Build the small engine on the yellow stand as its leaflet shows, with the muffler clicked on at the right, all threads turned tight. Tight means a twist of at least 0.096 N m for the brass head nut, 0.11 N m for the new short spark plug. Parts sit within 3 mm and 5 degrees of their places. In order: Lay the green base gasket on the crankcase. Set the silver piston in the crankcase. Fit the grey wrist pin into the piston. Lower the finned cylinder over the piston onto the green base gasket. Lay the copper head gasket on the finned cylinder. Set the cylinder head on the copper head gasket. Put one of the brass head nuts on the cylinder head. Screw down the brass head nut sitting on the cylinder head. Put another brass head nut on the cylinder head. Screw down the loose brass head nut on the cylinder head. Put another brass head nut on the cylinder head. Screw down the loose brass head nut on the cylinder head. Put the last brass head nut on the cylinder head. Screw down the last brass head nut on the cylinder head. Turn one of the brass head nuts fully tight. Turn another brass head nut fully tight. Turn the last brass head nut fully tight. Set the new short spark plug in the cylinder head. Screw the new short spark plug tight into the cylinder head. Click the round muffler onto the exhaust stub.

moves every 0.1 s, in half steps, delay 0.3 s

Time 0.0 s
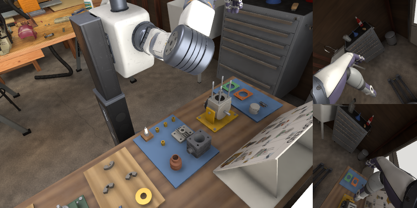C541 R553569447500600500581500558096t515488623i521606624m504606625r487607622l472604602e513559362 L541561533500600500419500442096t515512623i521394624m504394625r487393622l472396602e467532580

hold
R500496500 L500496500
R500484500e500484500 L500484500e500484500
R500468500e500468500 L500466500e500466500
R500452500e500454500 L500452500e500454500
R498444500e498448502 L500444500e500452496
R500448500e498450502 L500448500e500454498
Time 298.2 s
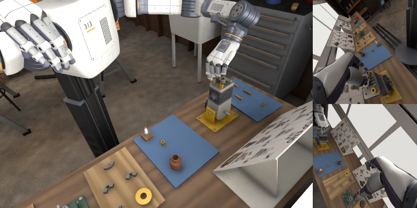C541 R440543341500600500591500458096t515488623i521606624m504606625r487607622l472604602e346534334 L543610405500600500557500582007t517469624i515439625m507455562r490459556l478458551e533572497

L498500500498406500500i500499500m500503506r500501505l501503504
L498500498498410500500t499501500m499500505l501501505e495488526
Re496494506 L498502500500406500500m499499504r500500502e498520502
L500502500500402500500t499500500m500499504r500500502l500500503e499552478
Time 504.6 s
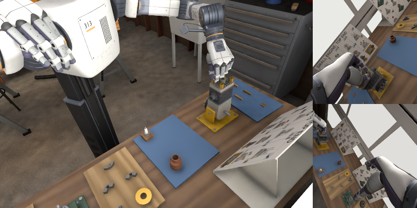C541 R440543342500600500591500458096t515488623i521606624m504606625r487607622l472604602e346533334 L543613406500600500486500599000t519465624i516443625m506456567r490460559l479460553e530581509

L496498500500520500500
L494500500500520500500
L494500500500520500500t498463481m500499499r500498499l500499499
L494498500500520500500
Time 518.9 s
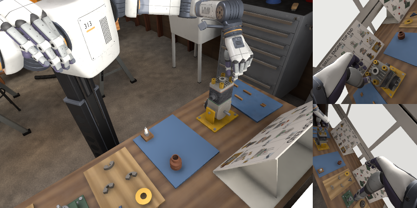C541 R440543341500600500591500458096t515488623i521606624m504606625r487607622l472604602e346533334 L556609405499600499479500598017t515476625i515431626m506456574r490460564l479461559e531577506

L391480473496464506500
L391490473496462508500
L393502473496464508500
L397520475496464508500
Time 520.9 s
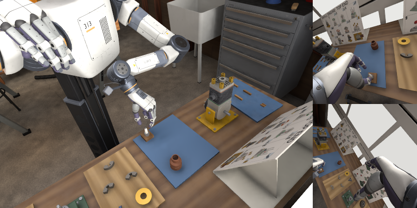C541 R440543341500600500591500458096t515488623i521606624m504606625r487607622l472604602e346533334 L474644384492598480408500539018t515477625i515430626m506456574r490460566l478461560e512609462

hold
L500518498t500495499i500504499l501500499
L500536498502502500500t501490498i501509498m500500498r500500498l501499498
L500546500t500496499i500504499m500500499r500499500l501500500
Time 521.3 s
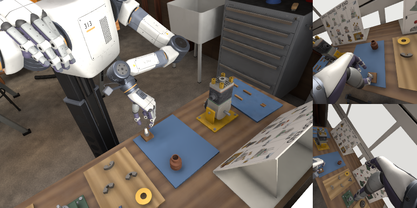C541 R440543341500600500591500458096t515488623i521606624m504606625r487607622l472604602e346533334 L474644384492598481408500539018t515477625i515430626m506456574r490460566l478461560e512609463

L502544500t501494499i501506499m500500498r500500499l500500499e496508508
L500540500t500505501i499496501m500500501r500500501l500500501
L500534500r500500501
L500522502l500500501
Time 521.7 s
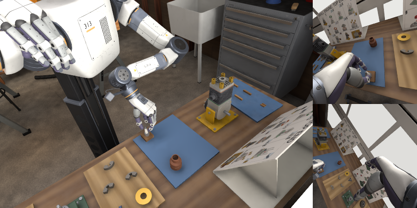C541 R440543342500600500591500458096t515488623i521606624m504606625r487607622l472604602e346533334 L474653384491598482408500540007t516469623i516438624m506456572r490460565l479461559e511611464

Lm500500501
hold
hold
Lt500495500i500504500
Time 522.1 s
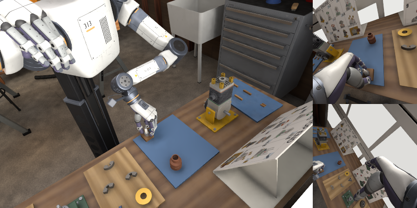C541 R440543342500600500591500458096t515488623i521606624m504606625r487607622l472604602e346533334 L474657384491598482408499540015t515474624i515433625m506456574r490460566l479461560e510613466

hold
Li500504500
Lt499496500i500504500
Li500504500
Lt500501500i500501500
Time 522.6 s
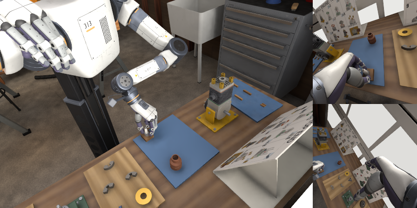C541 R440543341500600500591500458096t515488623i521606624m504606625r487607622l472604602e346533334 L474657384491598481408500540008t515470624i515437625m506456574r490460566l479461560e510613466

Lt501496498i501505498m500500499r500500499l500500499
Lt502490497i502510497m500500497r500500497l501500497
Lt502485496i502513496
Lm500500497r500500497l501499497
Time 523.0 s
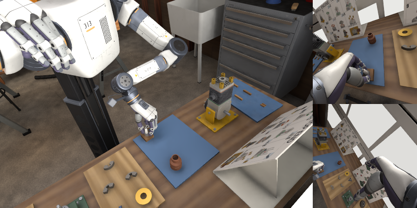C541 R440543341500600500591500458096t515488623i521606624m504606625r487607622l472604602e346533334 L474657384491598481408500540007t515470624i515438625m506456574r490460566l478461560e510613466

Li502513496m500500497r500500497
Lm500500497l500500498
Lm500500497r500500497l500500498
L500498500m500500497l500500498
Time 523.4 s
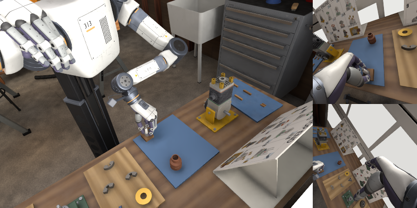C541 R440543341500600500591500458096t515488623i521606624m504606625r487607622l472604602e346533334 L474657384491598481408500540005t515468624i516439625m506456570r490460561l479460556e510613466

L500486500
L500468500m500500497r500499498l500499498
L506446502500498498500e512480488
L516432504500494500500m500500497r500499498l500499498e516474490
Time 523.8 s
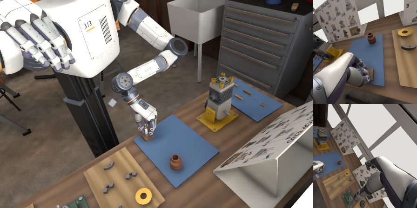C541 R440543341500600500591500458096t515488623i521606624m504606625r487607622l472604602e346533334 L474655384491598481408500540005t515468624i516439625m507456567r490460559l479460553e510613465

L540426509500486500500e522470501
L562428516500480500500e526472513
L572430520500476500500m500499499r499499499e528472517
L571430522500476500500e534456515
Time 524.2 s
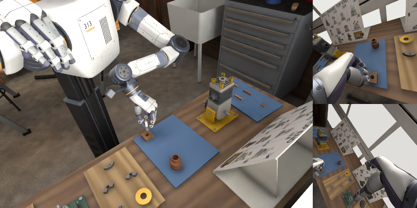C541 R440543341500600500591500458096t515488623i521606624m504606625r487607622l472604602e346533334 L479641386493598481406500534005t515468624i516439625m507456563r490459557l478459551e513608464

L573428522500474500500e546422511
L574430520500474500500e552398511
L574432520500474500500e550390517
L577434520500474500500e541384521
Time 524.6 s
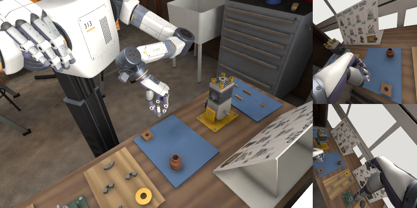C541 R440543342500600500591500458096t515488623i521606624m504606625r487607622l472604602e346533334 L493629390496598480402500519006t515468624i516439625m507455563r490458556l478459551e521598468

L581440522502472500500e535386529
L585448524502470500500e527388535
L589458526500470500500e519394539
L595464527500468500500e511398540
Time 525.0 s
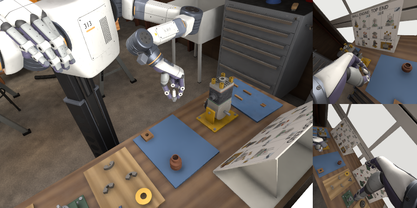C541 R440543341500600500591500458096t515488623i521606624m504606625r487607622l472604602e346533334 L509615394500598479400500500006t515468624i516439625m507455563r490458556l478459551e530575472

L595474527500468500500e505424536
L597482527500466500500e503458532
L597486527500466500500
L591488526500468500500
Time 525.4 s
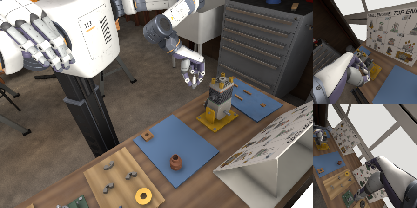C541 R440543341500600500591500458096t515488623i521606624m504606625r487607622l472604602e346534334 L530607400505598480403500475006t515468624i516439625m507455563r490458556l478459551e532555480

L575490522500474500500
L558494518500480500500
L530496509
L510498502
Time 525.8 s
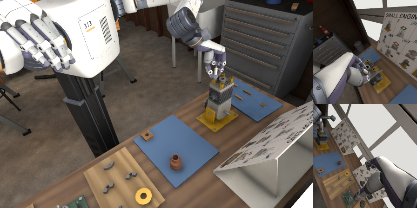C541 R440543342500600500591500458096t515488623i521606624m504606625r487607622l472604602e346534334 L548605405508598481410499455006t515468624i516439625m507455563r490458556l478459551e533554485

hold
hold
hold
hold
L500502500
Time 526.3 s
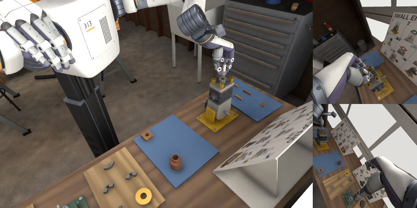C541 R440543341500600500591500458096t515488623i521606624m504606625r487607622l472604602e346534334 L550605406509598481412499453006t515468624i516439625m507455563r490458556l478459551e533554485

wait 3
L498510498504498498500
L496518498
L496520498
L500514500502500500500
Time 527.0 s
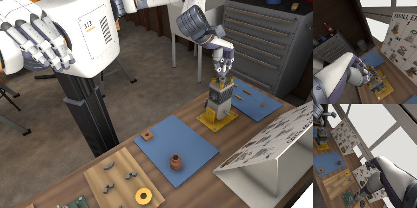C541 R440543342500600500591500458096t515488623i521606624m504606625r487607622l472604602e346534334 L550606406510598482412500453006t515468624i516439625m507455563r490458556l478459551e533554485

Lt503487496r500499500
hold
L502508500
hold
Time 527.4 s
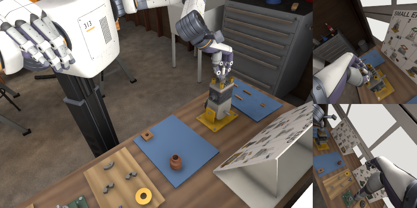C541 R440543342500600500591500458096t515488623i521606624m504606625r487607622l472604602e346533334 L550608406510598483412501452006t516468624i516439625m507455563r490458556l478459551e533555483

L502508500500508500500
L502508500500544500500e503490542
L504508502500584502500
L506506504502606502500t500488496
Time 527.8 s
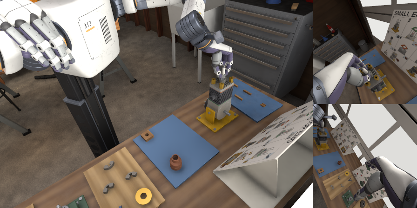C541 R440543342500600500591500458096t515488623i521606624m504606625r487607622l472604602e346534334 L550608406510598484412501453005t517467624i516439625m507455563r490457556l478459551e533555484

L506508502502610502500e495506604
L504508498500610500500e492508592
L502506498500608502500e490504572
L502506498500600502500e491498552
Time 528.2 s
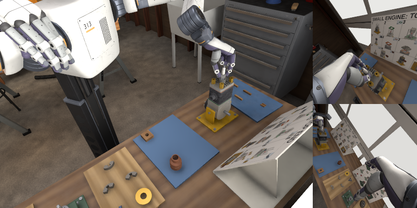C541 R440543342500600500591500458096t515488623i521606624m504606625r487607622l472604602e346534334 L550608406499598482400501508005t518467624i516439625m507455563r490457556l478459551e533554502

L502506498498588500500
L502506498498582500500
L502506498500580502500t499488497i502514495
L502506496500582502500e507526472
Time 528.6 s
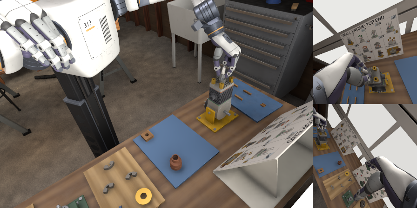C541 R440543342500600500591500458096t515488623i521606624m504606625r487607622l472604602e346534334 L551608406487598487430500572005t518467624i516439625m507455563r490457556l478459551e531555513

Re496494506 L502506496500584502500
L500506496500592500500
L498506496500600500500
L498506496500608502500
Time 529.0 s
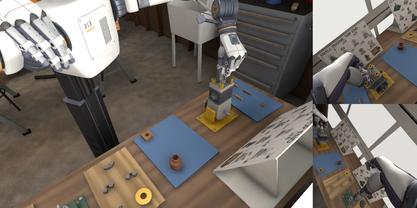C541 R440543342500600500591500458096t515488623i521606624m504606625r487607622l472604602e346533334 L551608406481598498486500599006t517468624i516439625m507455563r490457556l478459551e533560508

L498506496500612502500e495512372
L498502496500614502500
L496500498500602500500
L498500498502564500500
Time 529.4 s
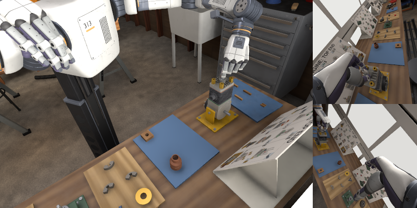C541 R440543342500600500591500458096t515488623i521606624m504606625r487607622l472604602e346533334 L551609405483598509548500588006t517468624i516439625m507455563r490457556l478459551e534565488

hold
L500500502500504500500
Lt498487496
hold
